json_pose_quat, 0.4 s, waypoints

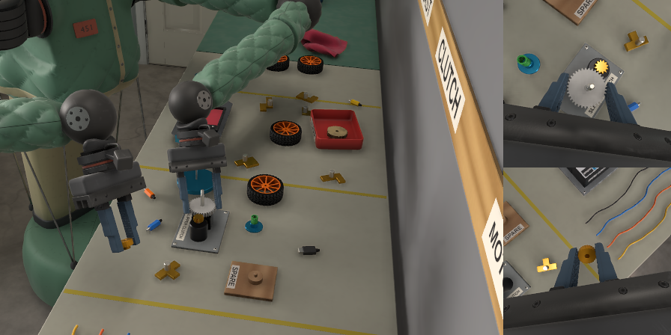R 843 -518 990, 52 -18 -84, -2 -98 20, 24. L 796 -282 897, 45 -33 -83, -59 -81 0, 55. Camera 1422 -959 1646, -49 65 -58, 78 62 4
{"right": {"position": [0.843, -0.518, 0.990], "rotation": [0.101, 0.958, 0.020, 0.267], "gripper": 0.024}, "left": {"position": [0.796, -0.282, 0.897], "rotation": [0.090, 0.910, -0.297, 0.276], "gripper": 0.055}}

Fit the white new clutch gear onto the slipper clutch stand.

{"right": {"position": [0.842, -0.518, 0.990], "gripper": 0.020}, "left": {"position": [0.796, -0.283, 0.897], "gripper": 0.066}}
